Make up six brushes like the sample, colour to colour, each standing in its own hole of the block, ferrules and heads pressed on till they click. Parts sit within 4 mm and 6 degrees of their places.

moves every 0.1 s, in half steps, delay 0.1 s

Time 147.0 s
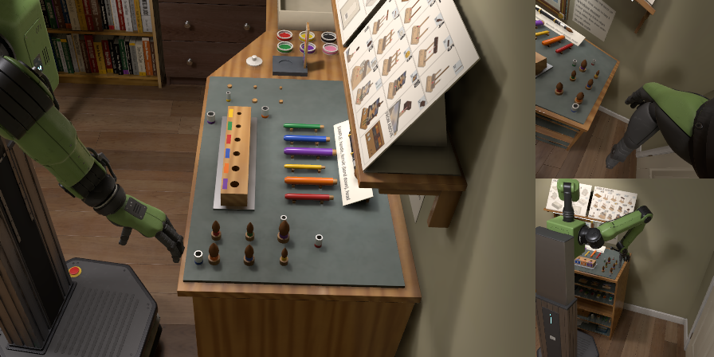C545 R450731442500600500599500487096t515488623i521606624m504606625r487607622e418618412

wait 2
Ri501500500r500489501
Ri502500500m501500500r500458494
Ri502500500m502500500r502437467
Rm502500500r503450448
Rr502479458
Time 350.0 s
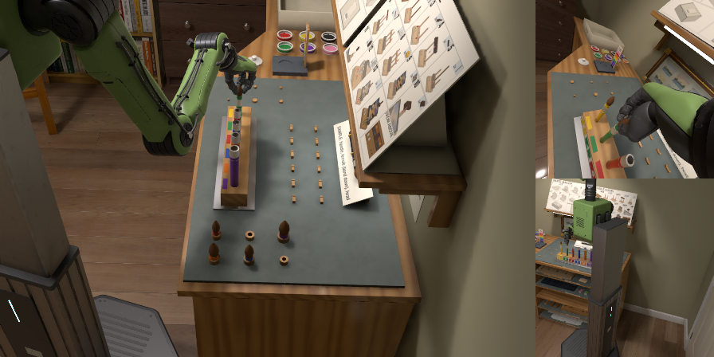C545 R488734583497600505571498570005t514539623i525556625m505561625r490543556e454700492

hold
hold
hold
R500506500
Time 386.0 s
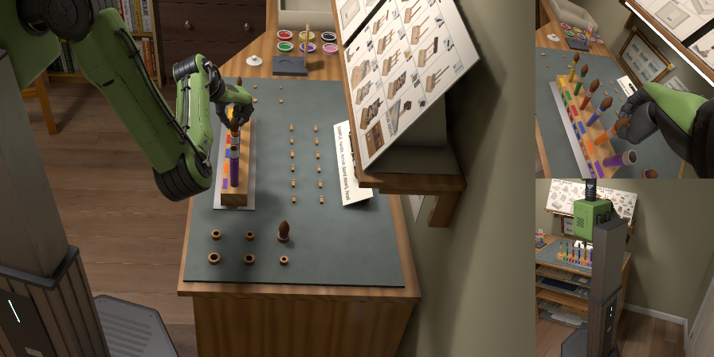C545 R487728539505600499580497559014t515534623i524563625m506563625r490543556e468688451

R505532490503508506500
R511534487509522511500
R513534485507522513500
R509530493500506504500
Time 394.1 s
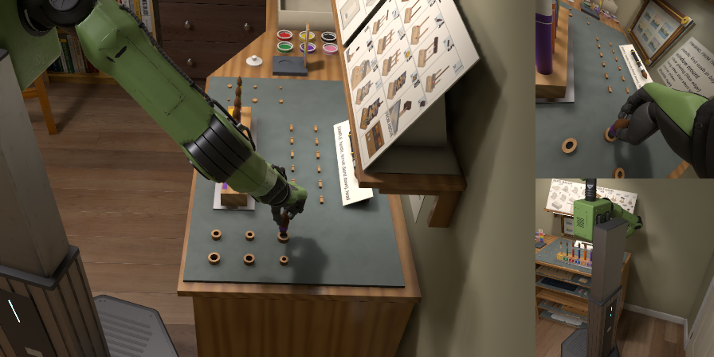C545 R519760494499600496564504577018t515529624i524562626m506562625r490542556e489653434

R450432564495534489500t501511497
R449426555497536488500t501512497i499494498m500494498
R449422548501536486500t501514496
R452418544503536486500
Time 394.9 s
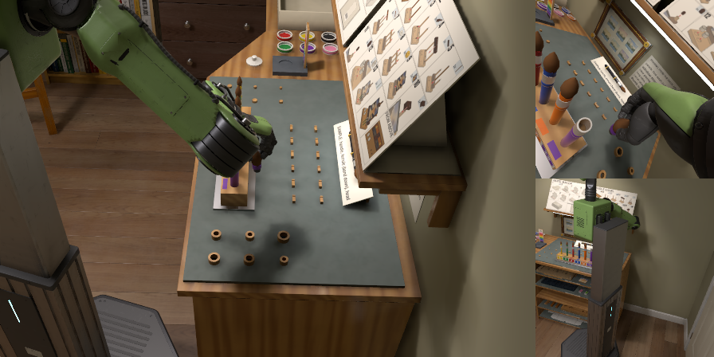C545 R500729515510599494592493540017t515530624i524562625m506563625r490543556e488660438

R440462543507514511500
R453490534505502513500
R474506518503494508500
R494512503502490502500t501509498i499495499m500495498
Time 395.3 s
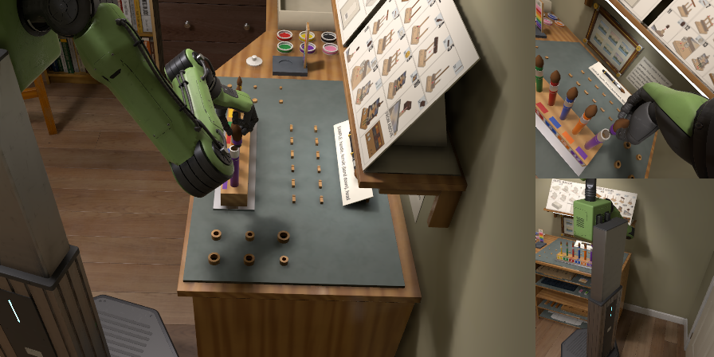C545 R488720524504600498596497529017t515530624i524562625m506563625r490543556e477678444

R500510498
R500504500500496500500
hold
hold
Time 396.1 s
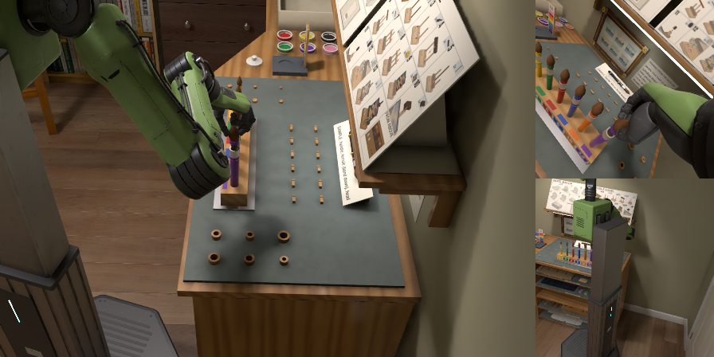C545 R488722524504600499594497533017t515530625i524562626m507563625r490543556e477677443

R500500500500510502500
R502500500500510502500
R502502500502510502500
R502502500500512502500
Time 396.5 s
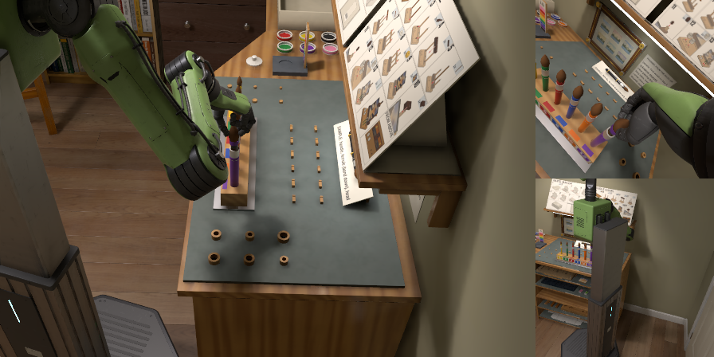C545 R488722524502600499597498526017t515530625i524562626m507563625r490543556e475679444

R500500500500510502500
R500500500500508502500
R500502500
R500504500
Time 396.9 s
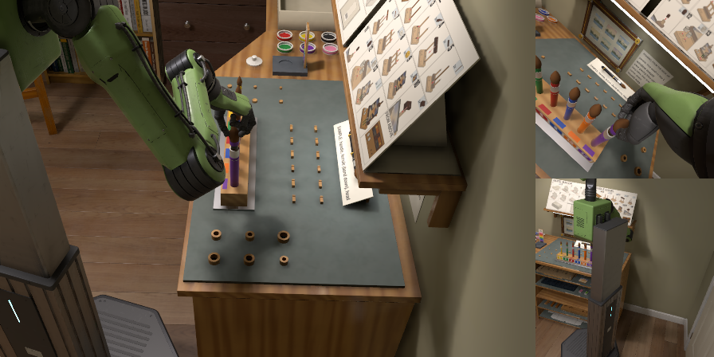C545 R488722524501600499598499519017t515530625i524562626m507563625r490543556e474681446

R500504500500498500500
R500504500500496500500t502510497m499495498
R500504500500494500500
R500506500
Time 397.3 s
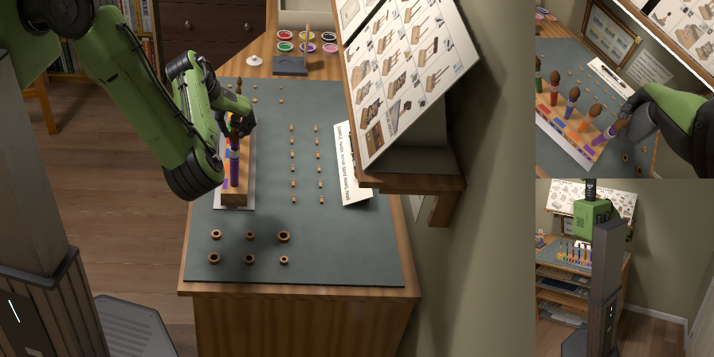C545 R488723524501600499598500520017t515530624i524562626m506563625r490543556e474681445

R500506500500496500500
R498504500502494500500
R500506500
R500506500500496500500t501511497i499494498
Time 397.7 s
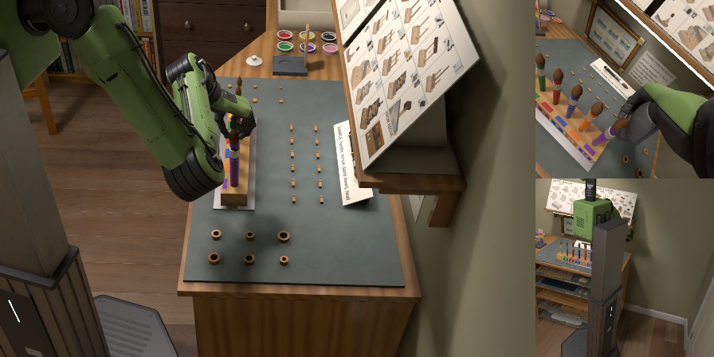C545 R488724524501600500597499525017t516530624i524562626m506562625r490543556e475680444

Rt501513497i499493498m500494499
Rm500494498
hold
hold
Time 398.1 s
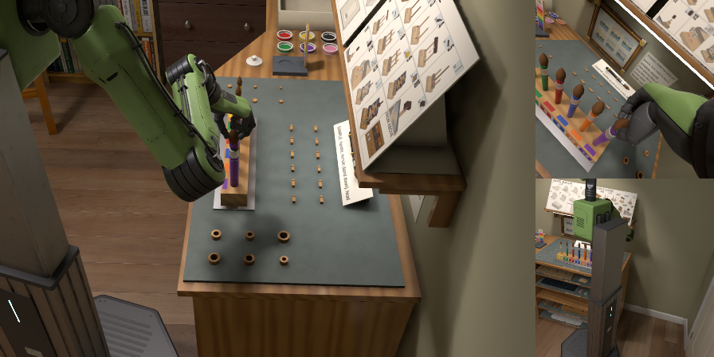C545 R488724524501600500597499526017t516530624i524562626m506562625r490543556e475680443

R500512496502488500500t501521493i498489496m500490496
R498518496504478500500t503530488i498485494m500486494
R496524498498472500500t503530487
R496528500494470499500i497485494m499485493
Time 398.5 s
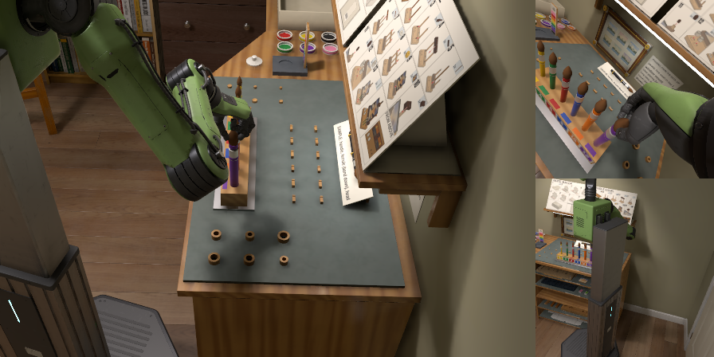C545 R487726524502600501592498538016t516531624i525562625m506563625r490543556e477675440

R500530498498480502500t503529488m499484493
R507532493504490504500
R509528489507490507500
R511528487507488507500
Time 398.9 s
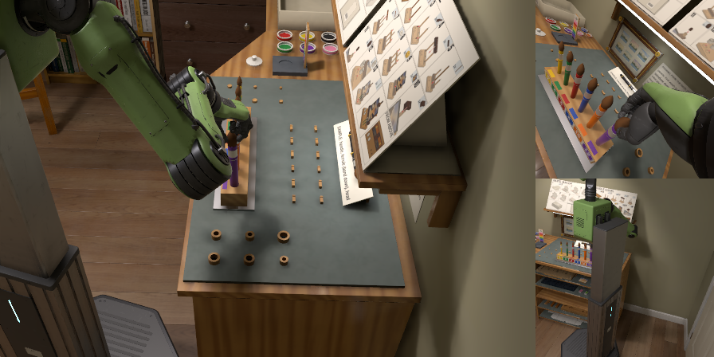C545 R486727524501600505587497549016t515533623i524563625m505563625r490543556e480669437

R511528493500496504500
R508528501490506499500
R504528504486506499500
R506502503504496502500
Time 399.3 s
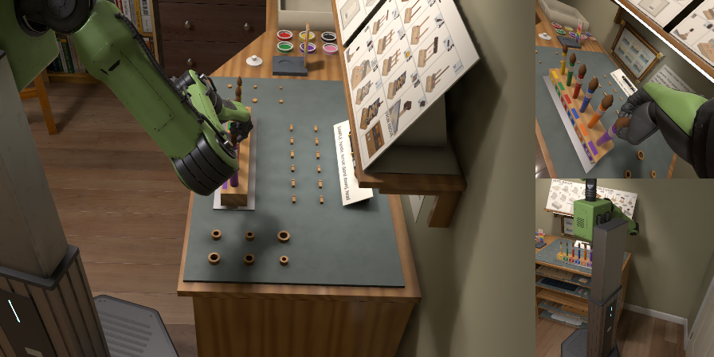C545 R486727524502600503587497550015t515533623i524563625m505564625r490543556e479671437

hold
hold
hold
hold
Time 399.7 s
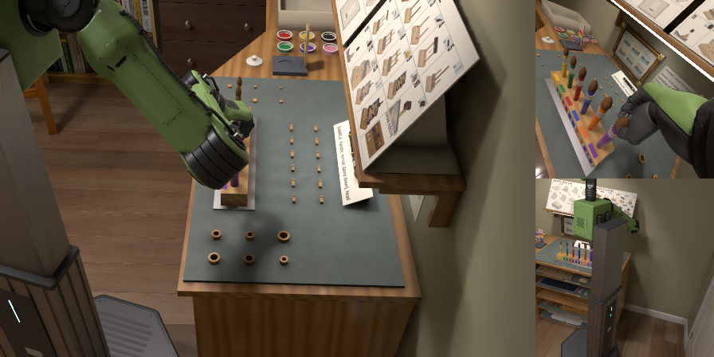C545 R487727524500600507585496552016t515532623i524563625m505563626r490543556e484664437

hold
hold
Rt501516495i499491497m501491496
R502504498t500502500i500499500m500499500
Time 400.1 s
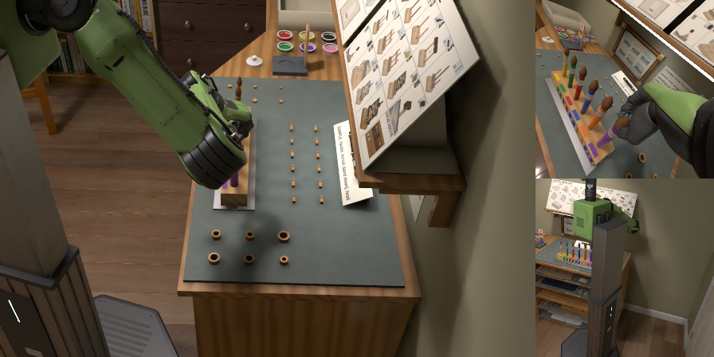C545 R487727524500600507585496552016t516532623i524563625m505563626r490543556e484664437

Rt500499500i500501500m500501500
Rt500498500i499503500m499503500
Rt500497500i499504500m500504500
R500498500t500493500i500507500m500507500r500499502
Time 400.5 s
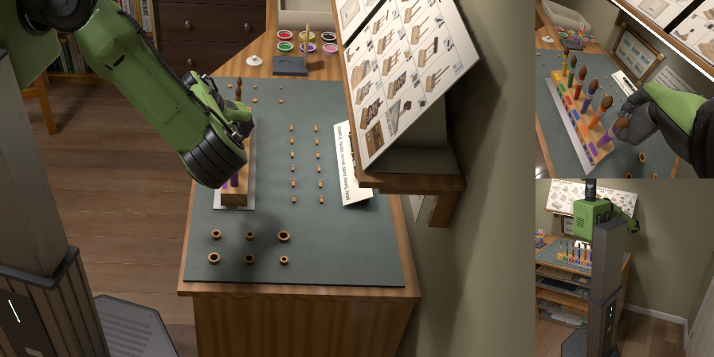C545 R487727524500600507585496552022t515529624i524567626m505566626r490543556e484664436

R500474500502500498500t500491500i500508500m501508500r500499505
R498450502504498496500i500505500m501505500r500499505
R491446511504488496500r500499506
R484456521504476496500t500496501i500502500m501503500r500499505
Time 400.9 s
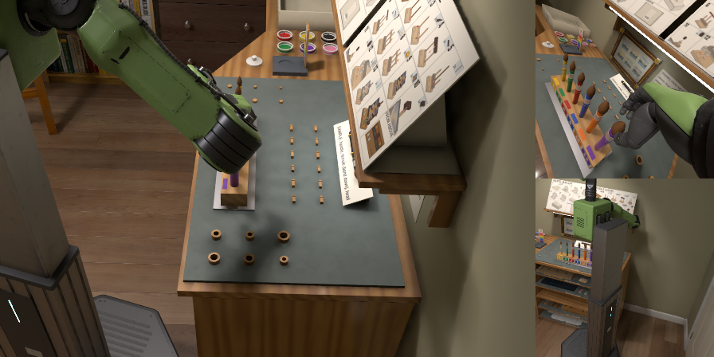C545 R487719525502600510584493555038t515521624i524574626m506573626r490541562e494652440

R479472526502466498500t500489501i500511500m500511500r500499504
R477484526498462500500
R474492522498462502500
R470496517496462502500
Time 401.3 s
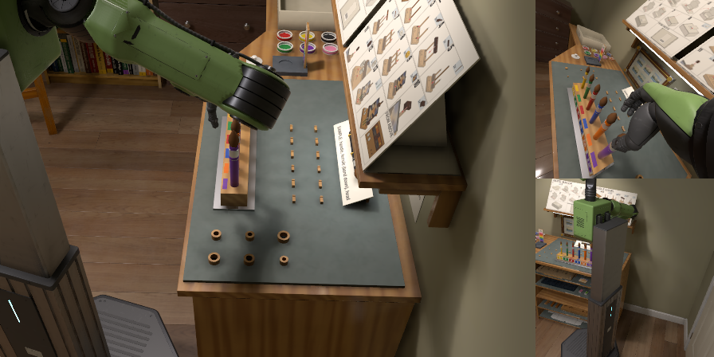C545 R482715530500600510567493574058t515511625i524584626m506584626r490540566e503638450

R467498513496462500500
R465498511496462500500
R463500509498462502500
R463502507498462502500
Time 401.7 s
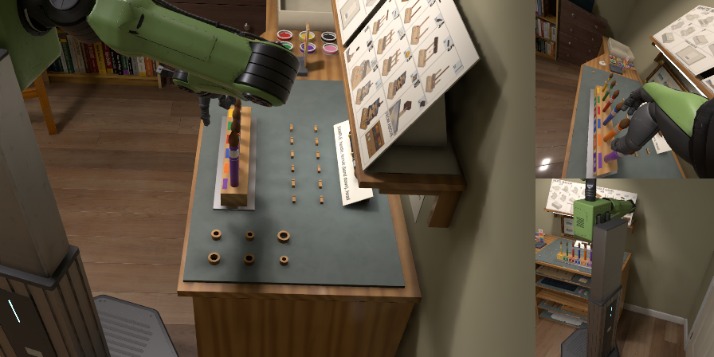C545 R475715532497600507544495590059t515510625i524584626m506584626r490540566e506632455

R465502505498462502500
R466500503496462502500
R468500503498464502500
R472500503498468502500
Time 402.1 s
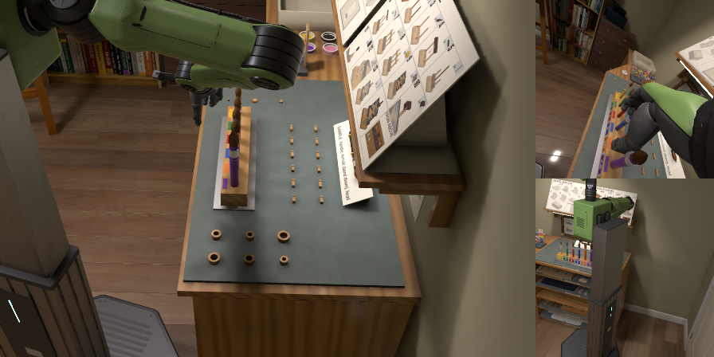C545 R468715533495600503518498598059t515510625i524584626m506584626r490540566e508627461

R480500500498478502500
R488498499500486500500
hold
R498500500
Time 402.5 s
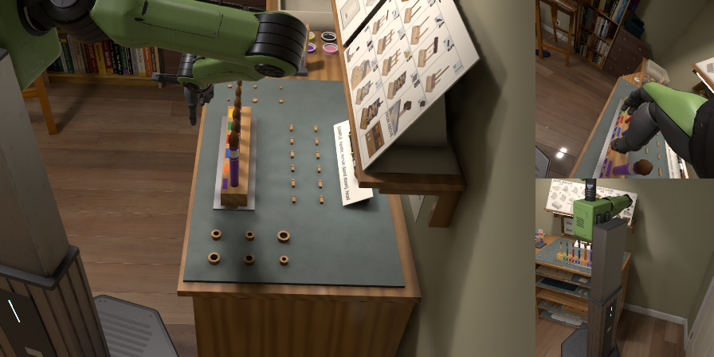C545 R465715533495600502506498600059t515510625i524584626m506584626r490540566e509625463

R500500500500500502500
hold
hold
R510500499502512498500t500505500i500496500m501495500
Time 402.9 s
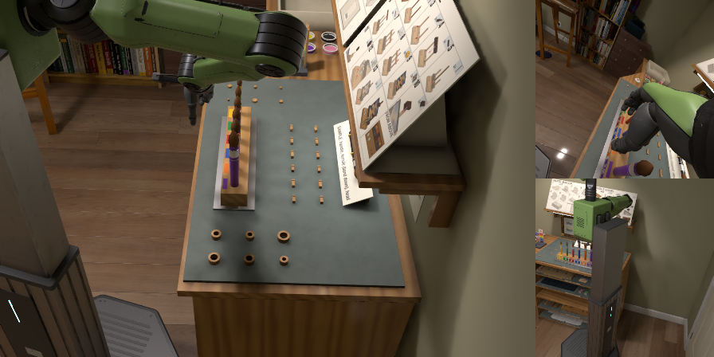C545 R465715533494600502506498600059t515510625i524584626m506584626r490540566e509625463

R520500498504524498500t500506500i500489500m501489500
R526500496506532499500t500506500m500494500
R530500497506536497500t500504500i500495500m500494500
R532500499506540497500t500504500i500498500
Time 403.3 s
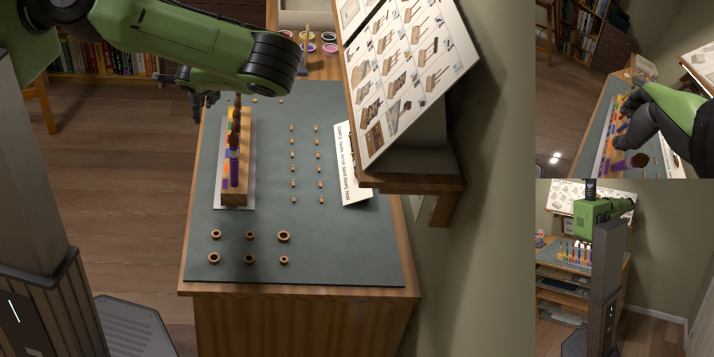C545 R469715533496600506524495597044t515516625i524574626m506576626r490540566e507630457

R532500499506540497500t500504500
R532502499506540497500t500504499i500497499m500497499
R530502499504540496500t500502500i500499500m500500499
R530500497504540498500
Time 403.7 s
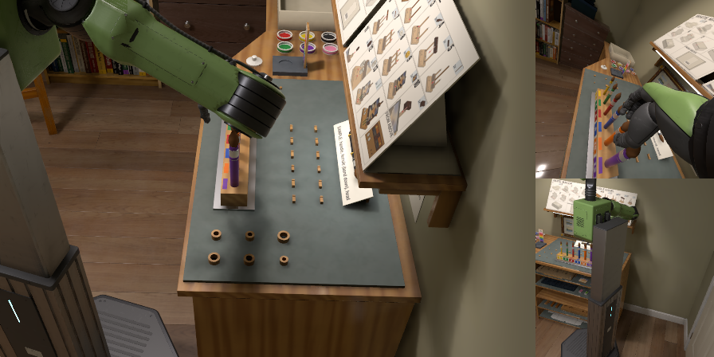C545 R477715533501599512554490584036t516521624i524572625m506572625r490540566e497647443

R528500497502538498500i500501500
R527502494500538500500
R523502494500540500500
R521500494500540500500
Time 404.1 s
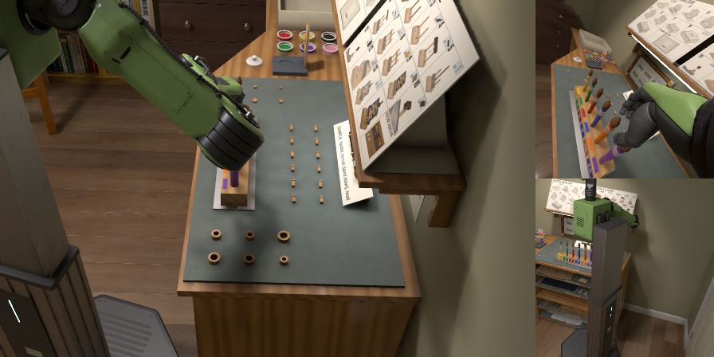C545 R483715531505599512575489565038t515521625i524573625m507573625r490540566e489660440

R519498492498540502500
R515496487496540502500
R513496487496538504500
R511496487496538504500
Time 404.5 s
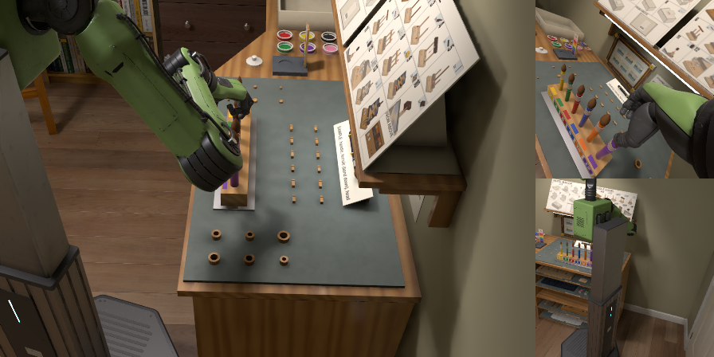C545 R486715529505600508591492541038t515521625i524573625m507573625r490540566e481672442

R511498487494538503500
R509500487493540505500
R507502485493538505500
R505510486493530505500
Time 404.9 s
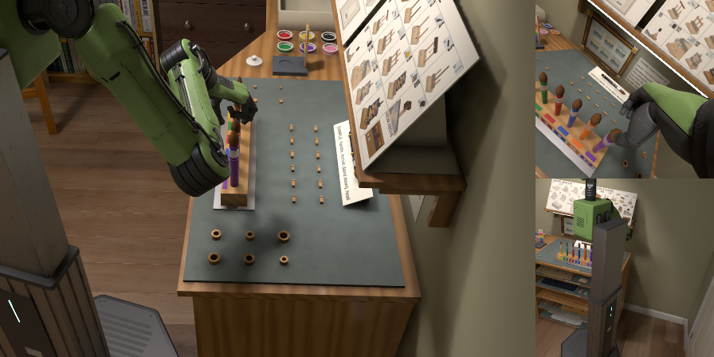C545 R488715525503600503599497514038t515521625i524573625m507573625r490540566e475681448

R503516488493522505500
R503518492496512504500
R502514496498504502500
R500508498
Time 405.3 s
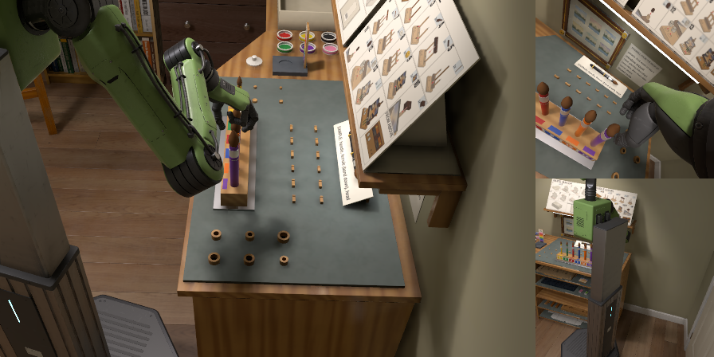C545 R488718524500600500600500504038t515521625i524573625m507573625r490540566e473684450

hold
hold
hold
R500506502500492500500
R498512502500486500500
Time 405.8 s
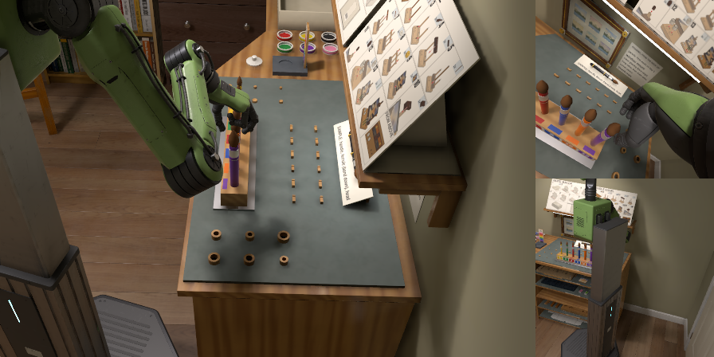C545 R488719524500600500600500505038t515521625i524573625m507573625r490540566e473684449

R498514500500482498500
R498514500500480498500
R498516502500480498500
R498518502500482500500
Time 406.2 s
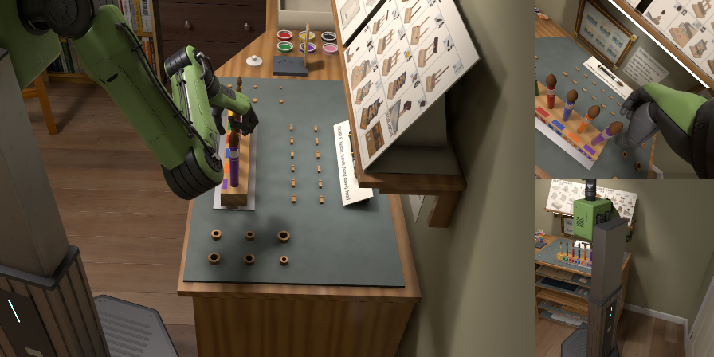C545 R488722524500600500598500518038t515521625i524573625m507573625r490540566e474681445

R498518502500484500500
R500516500500486500500t500502499i500497500m500497500
R500514500500488500500t500506499i500499500m500498500
R500510500502492500500t500502500i500498500m500498500
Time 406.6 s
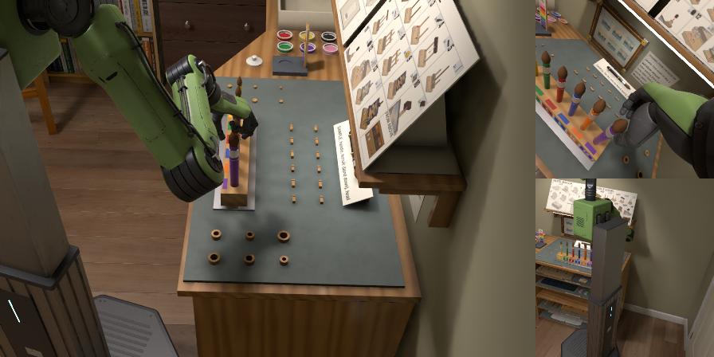C545 R488726524500600499596500529035t516522624i524572625m507572625r490540566e474679442

R498506500502496500500t500504500
R498502500500498500500t499499500i500501500m500501500
Ri500499500m500500501
Rt500503500i500496500m500496500
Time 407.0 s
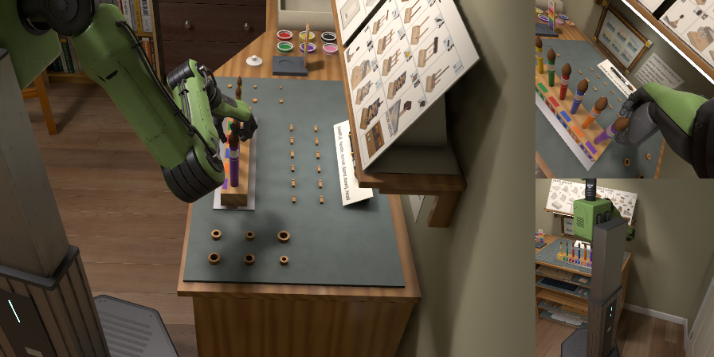C545 R488727524500600500595500532032t515524624i524571625m507572625r490540566e474678441

Rt500510500i500489500m500488500
Rt500503500i500499500m500498499
Rt500508498i499497499m500497498r500500498
Rt501512497i499497499m499496498r500500497
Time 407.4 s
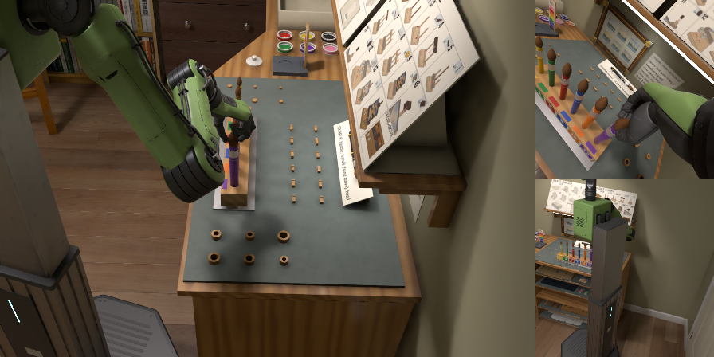C545 R488727524500600500595500532021t515530624i524566625m507566625r490540565e474678442

Rt501511497i499495499
Ri499494499m500494499r500500497
Rt501510497i499493498m500494498r500500497
Rm500494498
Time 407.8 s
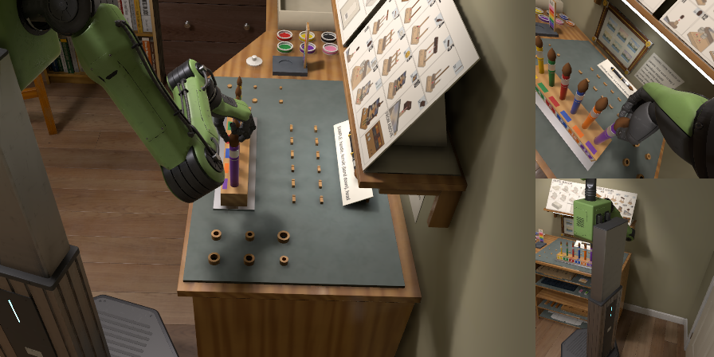C545 R488727524500600500595500532018t515531624i523565625m506565625r490540561e474678442

Rr500500497
Rt500511497
Rr500501497
hold
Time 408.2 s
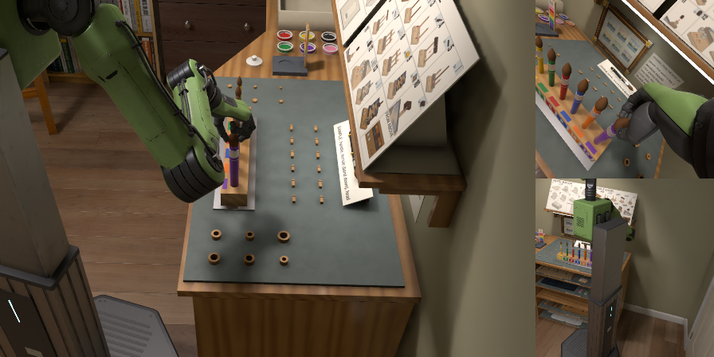C545 R488727524500600500595500532018t515531624i523565625m506564625r490541558e474678442

hold
Ri500495499r500501499
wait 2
R498498500t500516495i499492498m500492497r499501499
R498496500500502500500t500517495
R500496500500504500500t501518494i499491497m500491496
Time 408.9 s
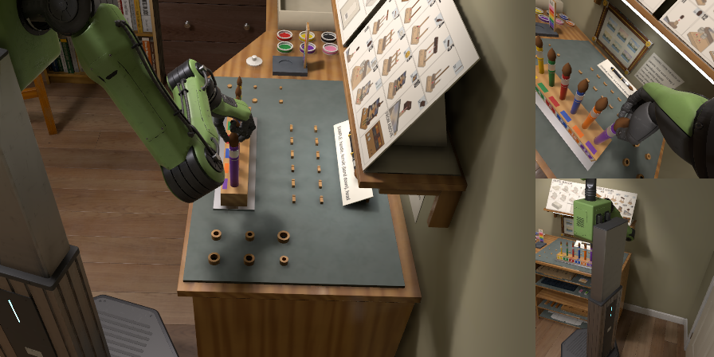C545 R487726524500600500595500532018t515532624i524564625m506564625r490543556e474678442

R500496502500504500500m500490496
R500496500500504500500
R498496500
R498496500500502500500
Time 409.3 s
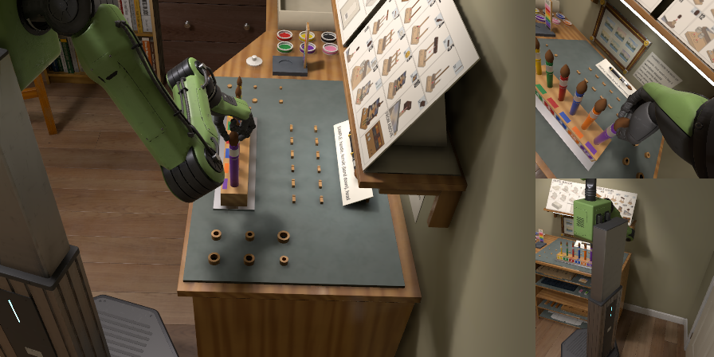C545 R488726524500600500596500530017t515532624i524564625m507564625r489543555e474679442

R500496500500504500500
R500496500
R500496500500502500500
R498498500500502500500
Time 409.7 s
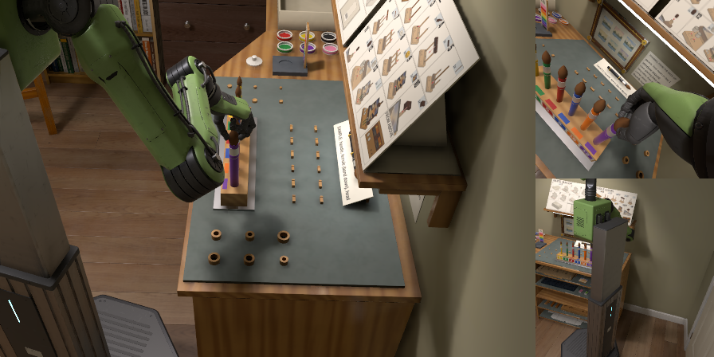C545 R488725524500600500596500528017t515532624i524564625m507564625r489543555e474679443

hold
hold
hold
R500502502500498500500
R500504502500496500500
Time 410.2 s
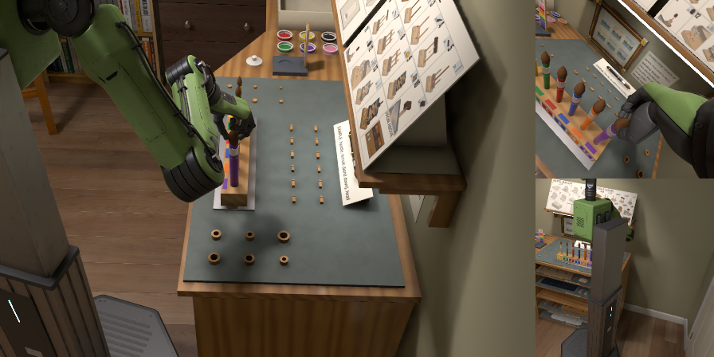C545 R488725524500600500596500527017t515532624i524564625m507564625r489543555e474679443

R500506500500494500500
R498506500500494500500t501514496i498494498m499492497
R498506500500496500500t500505499i499498499m500497499
R498504500500496500500t500499500i500501500m500501500
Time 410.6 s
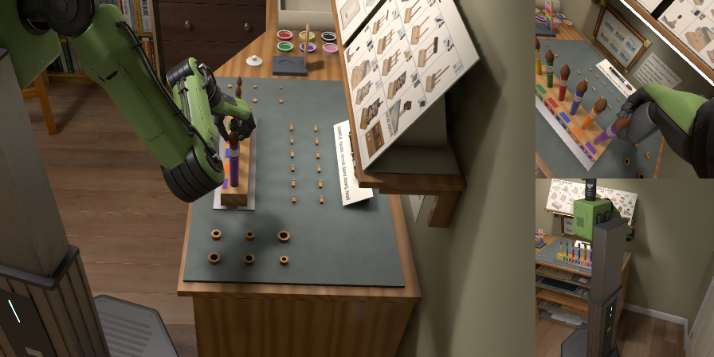C545 R488726524500600500595500531018t515531624i524564625m506564625r489543555e474679442

Rt500498500i501502500m500502500
R500496500t500497500i501503500m500504500
R500474500500500496500t500496500i500504500m500504500
R496452502501500492500t500492500i500506500m500506500r500498504
